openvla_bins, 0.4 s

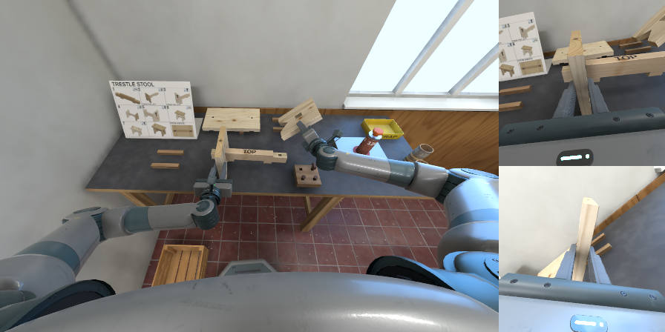R 249 -190 796, -12 -63 76, 63 54 55, 26. L -124 -2 713, 3 -57 82, 100 3 -1, 26. Base. Head -4 54. Camera 701, 0 -58 -81

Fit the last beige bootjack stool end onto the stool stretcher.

123 174 91 142 184 77 0 126 128 128 128 131 124 31 128 128 128 128 128
